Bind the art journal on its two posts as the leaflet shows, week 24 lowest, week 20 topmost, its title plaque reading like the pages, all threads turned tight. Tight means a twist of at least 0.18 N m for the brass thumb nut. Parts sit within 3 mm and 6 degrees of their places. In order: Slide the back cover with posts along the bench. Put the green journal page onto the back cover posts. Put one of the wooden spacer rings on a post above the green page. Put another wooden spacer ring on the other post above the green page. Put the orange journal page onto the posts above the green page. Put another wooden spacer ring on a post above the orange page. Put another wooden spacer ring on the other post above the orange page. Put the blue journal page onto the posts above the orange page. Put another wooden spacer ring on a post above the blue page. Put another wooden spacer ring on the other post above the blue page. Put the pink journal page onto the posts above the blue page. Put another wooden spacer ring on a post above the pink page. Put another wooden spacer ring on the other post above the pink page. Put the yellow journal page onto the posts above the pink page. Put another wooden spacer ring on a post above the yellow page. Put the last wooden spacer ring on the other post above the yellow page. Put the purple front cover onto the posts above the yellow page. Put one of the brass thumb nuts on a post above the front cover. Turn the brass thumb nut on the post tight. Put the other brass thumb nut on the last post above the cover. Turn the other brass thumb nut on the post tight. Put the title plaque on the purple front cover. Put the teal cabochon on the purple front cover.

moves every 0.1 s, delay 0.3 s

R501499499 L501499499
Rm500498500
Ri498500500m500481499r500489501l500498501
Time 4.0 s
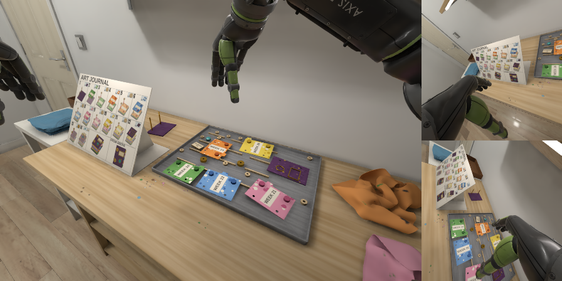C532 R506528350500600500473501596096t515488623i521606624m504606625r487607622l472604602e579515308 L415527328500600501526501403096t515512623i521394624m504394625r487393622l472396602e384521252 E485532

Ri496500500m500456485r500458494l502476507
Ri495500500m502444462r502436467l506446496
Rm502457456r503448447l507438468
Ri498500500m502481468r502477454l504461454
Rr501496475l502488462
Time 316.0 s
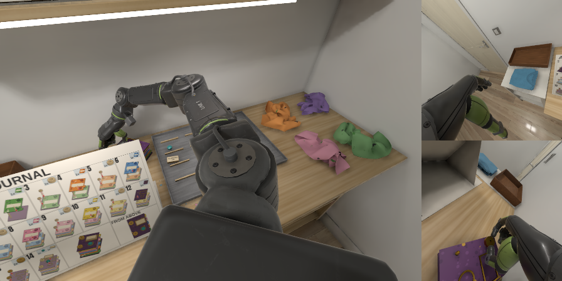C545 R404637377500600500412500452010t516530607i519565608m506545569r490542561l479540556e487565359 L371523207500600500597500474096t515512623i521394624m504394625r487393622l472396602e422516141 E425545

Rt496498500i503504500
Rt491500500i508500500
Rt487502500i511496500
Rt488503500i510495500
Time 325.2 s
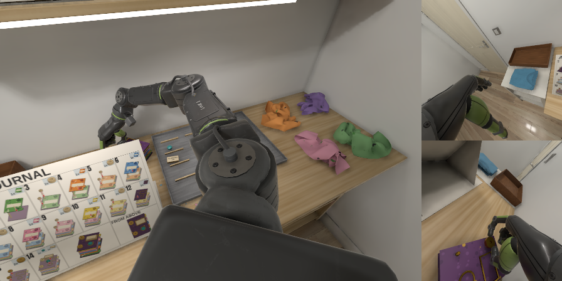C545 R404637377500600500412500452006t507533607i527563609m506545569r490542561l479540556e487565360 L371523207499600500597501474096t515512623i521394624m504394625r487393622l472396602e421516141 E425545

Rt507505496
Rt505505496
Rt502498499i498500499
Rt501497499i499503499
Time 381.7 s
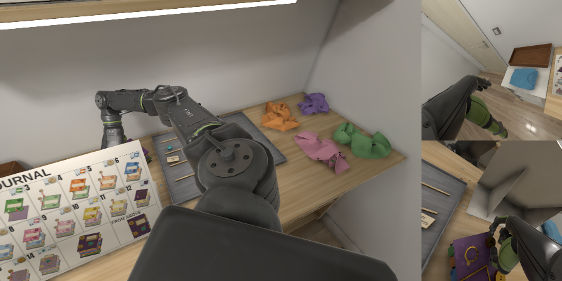C545 R418638365499600506514506401008t510532608i525564610m506545569r490542562l478540556e475570354 L371523207499600500597501474096t515512623i521394624m504394625r487393622l472396602e422516141 E425545

Rt502498499i497500499
Rt501497499i499503499
Rt501496500i500505500
Rt498497500i503504500
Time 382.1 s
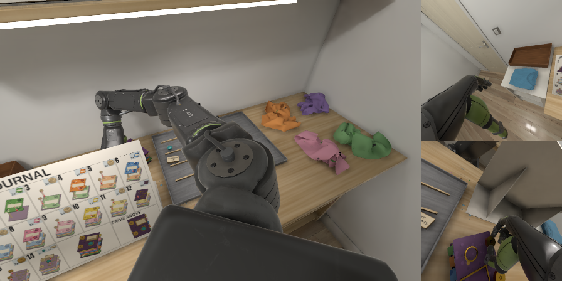C545 R418638364499600506514506401010t517530607i518565609m506545569r490542562l478540556e475570354 L371523207500600500597500474096t515512623i521394624m504394625r487393622l472396602e422516141 E425545

Rt492499500i507501500
Rt487502500i511497500
Rt487504500i511495500
Rt493505500i506494500
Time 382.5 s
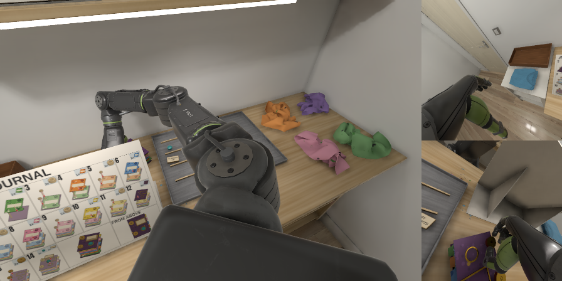C545 R418638364500600506514506401016t516526606i519569609m506545569r490542562l478540556e475570354 L371523207499600500597501474096t515512623i521394624m504394625r487393622l472396602e422516141 E425545

Rt500507499i500493499
Rt505509499i496491498
Rt506509498i495492497
Rt506505499i496494498
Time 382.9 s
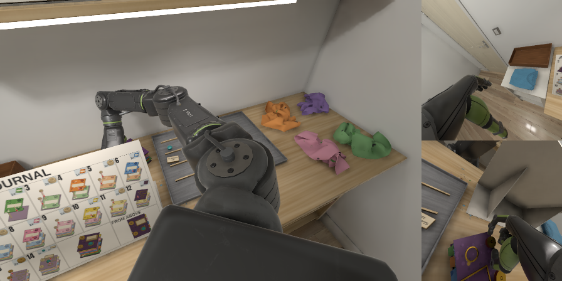C545 R418638364499600506514506401009t503530606i531564609m506545569r490542562l478540556e475570354 L371523207499600500597501474096t515512623i521394624m504394625r487393622l472396602e422516141 E425545

Rt506504498i495495497
Rt508503498i495495497
Rt508504498i494495497
Rt508504497
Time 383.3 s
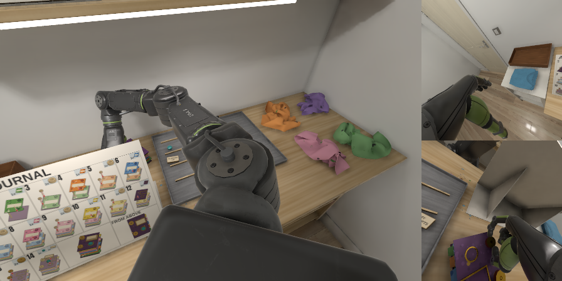C545 R418638364499600506514506401004t505534607i529561609m506545569r490542562l478540556e475570354 L371523207499600500597501474096t515512623i521394624m504394625r487393622l472396602e422516141 E425545

Rt508504497i494494497
Rt508504496i495493496
Rt508505496i496493496
hold
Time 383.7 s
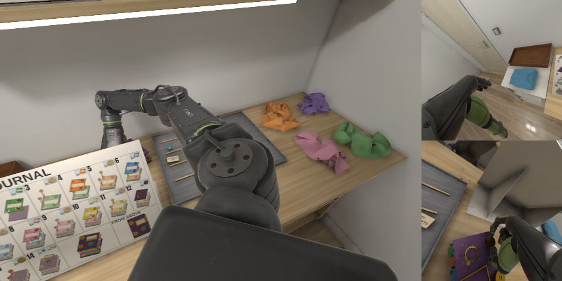C545 R418638364499600506514506401008t510532608i524564610m506545569r490542562l478540556e475570354 L371523207500600500597501474096t515512623i521394624m504394625r487393622l472396602e422516141 E425545

Rt503498499i499502500
Rt501496499i499504500
Rt499497500i501505500
Rt494498500i505502500
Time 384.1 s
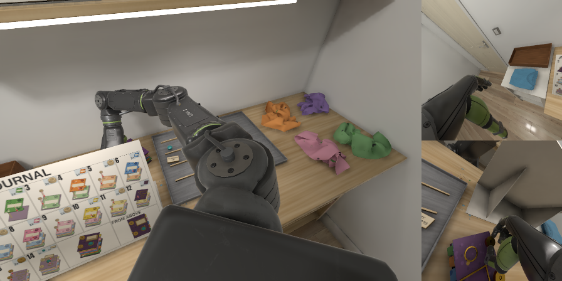C545 R418638364499600506514506401010t517530607i518565609m506545569r490542562l478540556e475570354 L371523207500600500597500474096t515512623i521394624m504394625r487393622l472396602e422516141 E425545

Rt489501500i510499500
Rt487503500i512495500
Rt491504500i509495500
Rt497506500i503493499
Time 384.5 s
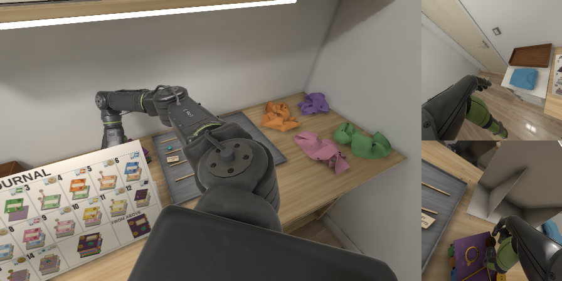C545 R418638364500600506514506401016t514527607i521569609m506545569r490542562l478540556e475570354 L371523207499600500597501474096t515512623i521394624m504394625r487393622l472396602e422516141 E425545

Rt503508499i497492498
R501499499t506509498i495491497
Rt506505499i495494498
Rt506504499
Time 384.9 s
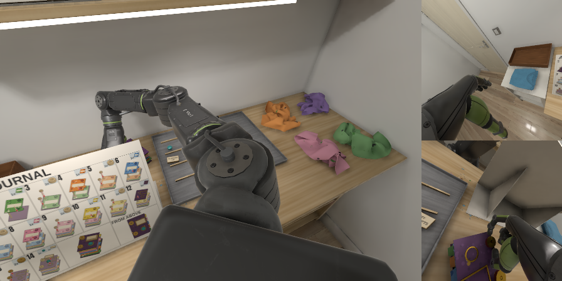C545 R418638364499600506514506401007t504532607i531562608m506545569r490542562l478540556e475570354 L371523207499600500597501474096t515512623i521394624m504394625r487393622l472396602e422516141 E425545

Rt507503498i495495497
Rt507504498i494495497
Rt508504497
Rt508504497i494494497
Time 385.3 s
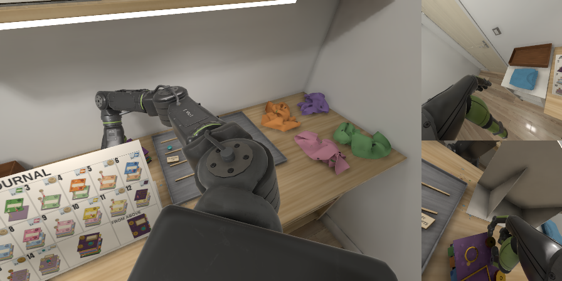C545 R418638364499600506514506401005t506533607i528561609m506545569r490542562l478540556e475570354 L371523207499600500597501474096t515512623i521394624m504394625r487393622l472396602e422516141 E425545

Rt509504496i495494496
Ri495493496
Rt507505496
Rt503498499i498500499
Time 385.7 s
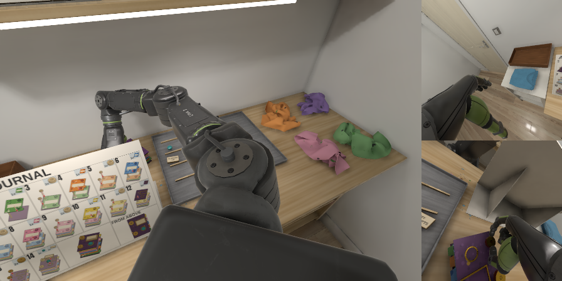C545 R418638365499600506514506401008t512532607i523565610m506545569r490542562l478540556e475570354 L371523207500600500597501474096t515512623i521394624m504394625r487393622l472396602e422516141 E425545

Rt501497499i499503499
Rt500496500i500504500
Rt497497500i504503500
Rt492500500i509500500
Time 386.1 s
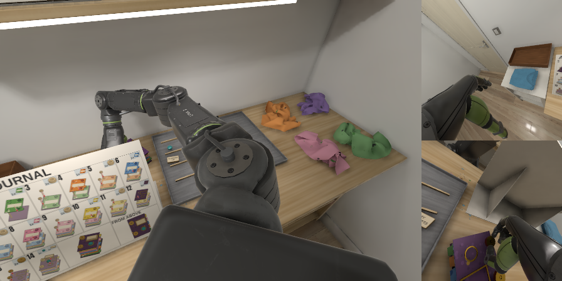C545 R418638364499600506514506401011t517529607i518565608m506545569r490542562l478540556e475570354 L371523207500600500597500474096t515512623i521394624m504394625r487393622l472396602e422516141 E425545

Rt487502500i512497500
Rt488504500i510495500
Rt494505500i505494500
Rt501507499i499492499
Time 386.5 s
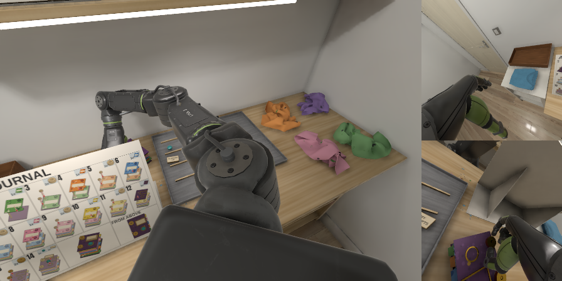C545 R418638364500600506514506401015t512527606i524568608m506545569r490542562l478540556e475570354 L371523207499600500597501474096t515512623i521394624m504394625r487393622l472396602e422516141 E425545

Rt505509499i495491498
Rt507507499i495493498
hold
Rt506504498i495495497
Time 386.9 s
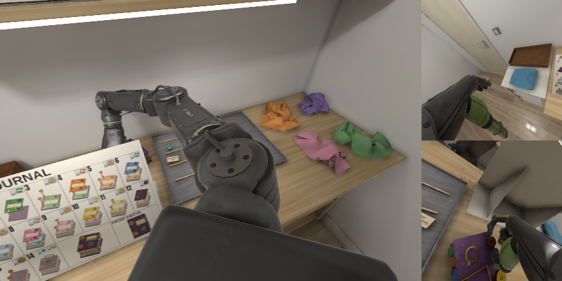C545 R418638364500600506514506401005t505533606i530561608m506545569r490542562l478540556e475570354 L371523207499600500597501474096t515512623i521394624m504394625r487393622l472396602e422516141 E425545

Rt507504498
Rt508504497i494495496
Rt509504497i494495496
Rt509504497i494494496
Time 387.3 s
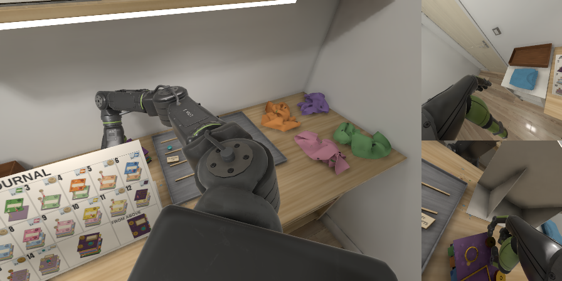C545 R418638364499600506514506401006t507533607i528562610m506545569r490542562l478540556e475570354 L371523207499600500597501474096t515512623i521394624m504394625r487393622l472396602e422516141 E425545

Ri495493496
Rt506505497i496492496
Rt503498499i497499499
Rt502497499i498502499
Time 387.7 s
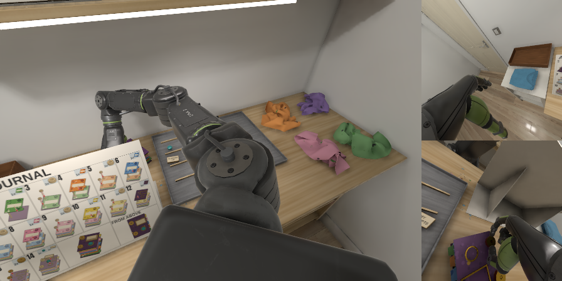C545 R418638365499600506514506401009t514531607i522565610m506545569r490542562l478540556e475570354 L371523207500600500597500474096t515512623i521394624m504394625r487393622l472396602e422516141 E425545

Rt501496500i499504500
Rt499497500i502504500
Rt494499500i507501500
Rt488501500i511498500
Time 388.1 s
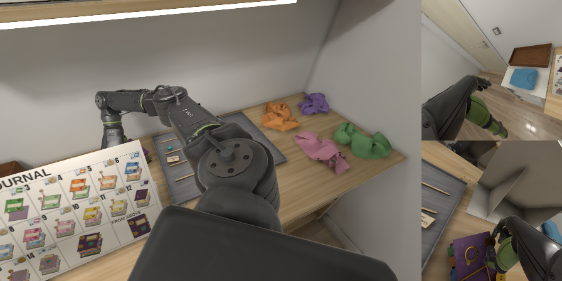C545 R418638364500600506514506401012t517528606i518566609m506545569r490542562l478540556e475570354 L371523207499600500597501474096t515512623i521394624m504394625r487393622l472396602e422516141 E425545

Rt487503500i512495500
Rt491504500i507495500
Rt498506500i501493499
Rt504509499i496492498
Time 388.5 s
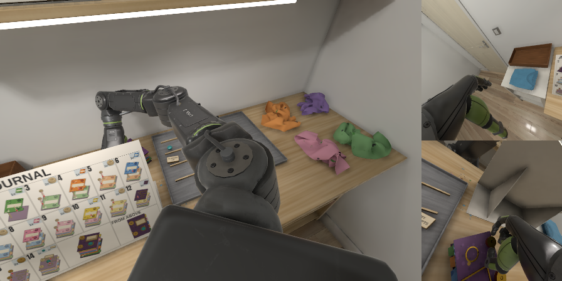C545 R418638364500600506514506401014t509527606i526568609m506545569r490542562l478540556e475570354 L371523207499600500597501474096t515512623i521394624m504394625r487393622l472396602e422516141 E425545

Rt507509498i495491497
Rt506505499i495494498
Rt507504498
Rt507504498i495495497
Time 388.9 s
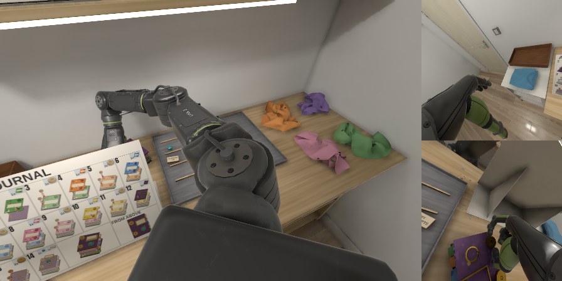C545 R418638364499600506514506401005t505533607i529561608m506545569r490542562l478540556e475570354 L371523207499600500597501474096t515512623i521394624m504394625r487393622l472396602e422516141 E425545

Rt508504497i495495496
Rt508504497i494495497
Rt508504496i494494496
Rt508505496i495493496
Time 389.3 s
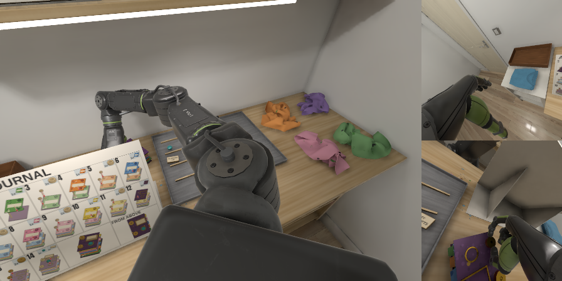C545 R418638365499600506514506401007t507532608i527562609m506545569r490542562l478540556e475570354 L371523207499600500597501474096t515512623i521394624m504394625r487393622l472396602e422516141 E425545

Rt507505496i496493496
hold
Rt501498499i498501499
Rt501497500i500504500
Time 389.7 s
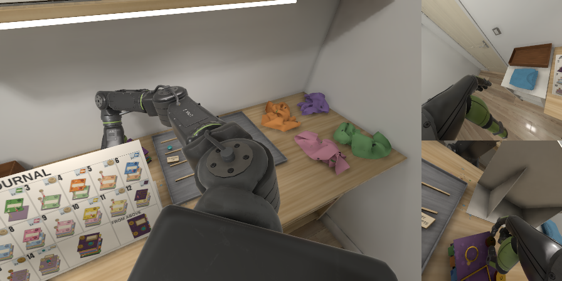C545 R418638364499600506514506401010t515531607i520565609m506545569r490542562l478540556e475570354 L371523207500600500597500474096t515512623i521394624m504394625r487393622l472396602e422516141 E425545

Rt500496500
Rt496498500i505503500
Rt490500500i509499500
Rt487503500i512496500
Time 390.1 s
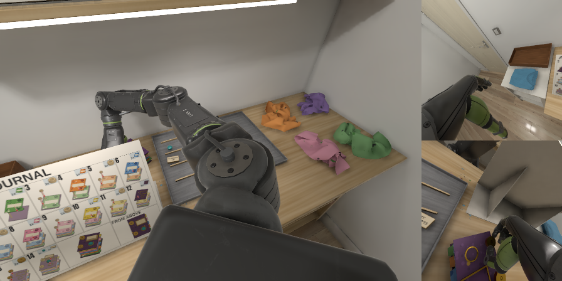C545 R418638364500600506514506401013t517528606i517567609m506545569r490542562l478540556e475570354 L371523207499600500597501474096t515512623i521394624m504394625r487393622l472396602e422516141 E425545

Rt489504500i509494500
Rt496505499i504494499
Rt502507499i498492498
Rt506509498i495491497
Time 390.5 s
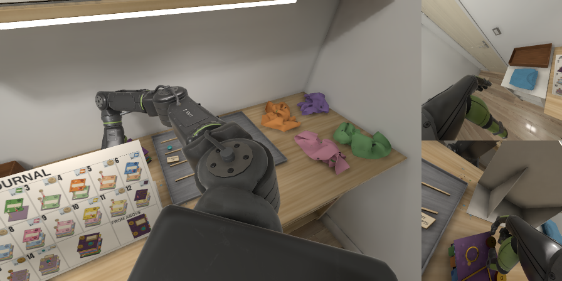C545 R418638364500600506514506401013t506528607i528566609m506545569r490542562l478540556e475570354 L371523207499600500597501474096t515512623i521394624m504394625r487393622l472396602e422516141 E425545

Rt506506499
Rt506505499i496495498
Rt507504498i495495497
Rt507504498i494495497
